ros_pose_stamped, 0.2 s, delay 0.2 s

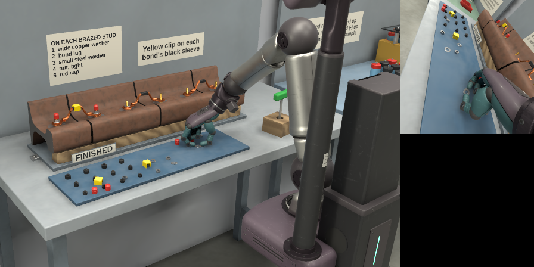R 473 59 806, 0 0 -100, 50 87 0, 5, tips 18 32 106, 18 61 108, 6 44 67, -10 40 60, -21 39 54. Base. Camera -711 1003 1539, 71 -57 -41, -61 -79 4
pose: {position: {x: 0.4729, y: 0.0591, z: 0.8057}, orientation: {x: -0.258, y: -0.966, z: 0.001, w: 0.001}}
gripper: {position: 0.0052}
thumb: {thumb_x: 0.0179, thumb_y: 0.0321, thumb_z: 0.1064}
index: {index_x: 0.0180, index_y: 0.0610, index_z: 0.1076}
middle: {middle_x: 0.0063, middle_y: 0.0435, middle_z: 0.0674}
ring: {ring_x: -0.0098, ring_y: 0.0402, ring_z: 0.0596}
little: {little_x: -0.0213, little_y: 0.0395, little_z: 0.0544}
base: {forward: 0.0000, left: 0.0000, turn_left: 0.000}

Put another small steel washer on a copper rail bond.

pose: {position: {x: 0.4732, y: 0.0580, z: 0.8186}, orientation: {x: -0.262, y: -0.965, z: 0.002, w: 0.001}}
gripper: {position: 0.0000}
thumb: {thumb_x: 0.0175, thumb_y: 0.0351, thumb_z: 0.1051}
index: {index_x: 0.0183, index_y: 0.0571, index_z: 0.1062}
middle: {middle_x: 0.0063, middle_y: 0.0446, middle_z: 0.0648}
ring: {ring_x: -0.0098, ring_y: 0.0413, ring_z: 0.0577}
little: {little_x: -0.0214, little_y: 0.0408, little_z: 0.0524}
base: {forward: -0.0002, left: 0.0000, turn_left: 0.000}
